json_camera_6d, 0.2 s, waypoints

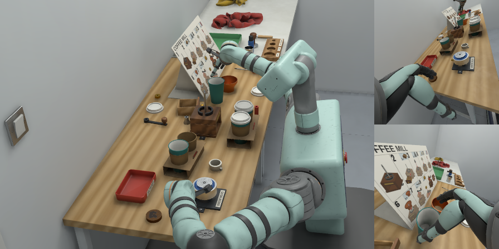R 131 -243 2247, -41 64 65, 41 -50 76, 81, tips 13 -10 103, 18 89 104, 4 90 106. L 0 256 1501, 35 68 65, 53 43 -73, 81, tips 12 11 103, 18 -89 104, 3 -90 105. Base. Camera 1182, -6 -84 -54
{"right": {"position": [0.131, -0.243, 2.247], "rotation": [-0.814, -0.579, 0.056, 0.410, -0.503, 0.761], "gripper": 0.081, "thumb": [0.013, -0.010, 0.103], "index": [0.018, 0.089, 0.104], "middle": [0.004, 0.090, 0.106]}, "left": {"position": [0.000, 0.256, 1.501], "rotation": [0.771, -0.600, 0.211, 0.532, 0.426, -0.732], "gripper": 0.081, "thumb": [0.012, 0.011, 0.103], "index": [0.018, -0.089, 0.104], "middle": [0.003, -0.090, 0.105]}, "base": [0.000, 0.000, 0.000]}

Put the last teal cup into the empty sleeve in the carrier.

{"right": {"position": [0.137, -0.241, 2.270], "rotation": [-0.806, -0.586, 0.082, 0.441, -0.503, 0.743], "gripper": 0.081, "thumb": [0.013, -0.010, 0.103], "index": [0.018, 0.089, 0.104], "middle": [0.004, 0.090, 0.106]}, "left": {"position": [0.000, 0.256, 1.501], "rotation": [0.771, -0.601, 0.211, 0.532, 0.426, -0.732], "gripper": 0.081, "thumb": [0.013, 0.011, 0.103], "index": [0.017, -0.090, 0.104], "middle": [0.003, -0.090, 0.105]}, "base": [0.000, 0.000, 0.000]}
